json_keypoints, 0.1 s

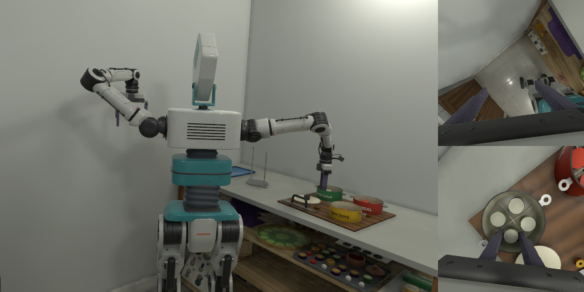R 172 -715 40, 0 0 -100, -95 32 0, 45. L 331 341 363, 0 0 -100, 0 -100 0, 128. Base. Camera -1401 212 527, 97 -20 -15, -19 -98 6
{"right": {"points": [172.2, -714.4, 159.8, 202.7, -725.3, 39.8, 141.6, -704.4, 39.7]}, "left": {"points": [330.7, 340.9, 482.9, 330.7, 266.9, 362.9, 330.6, 414.9, 362.9]}, "base": [0.0, 0.0, 0.000]}

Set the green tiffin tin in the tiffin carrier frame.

{"right": {"points": [172.2, -714.3, 167.8, 202.7, -725.3, 47.8, 141.6, -704.4, 47.7]}}
